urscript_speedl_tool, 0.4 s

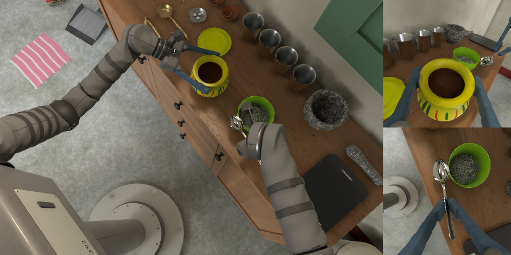R 166 874 209, 3 97 22, 88 -13 45, 7. L 51 877 447, 88 42 -23, -26 0 -97, 115. Camera 1772, -1 96 29, 100 1 0

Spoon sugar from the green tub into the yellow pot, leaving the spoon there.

speedl(in_tool([0.001, 0.086, -0.051, -0.34, -0.59, -0.05]), a=5) # right
rq_move(255) # right
speedl(in_tool([0.000, 0.000, 0.000, 0.00, 0.00, 0.00]), a=5) # left
rq_move(35) # left
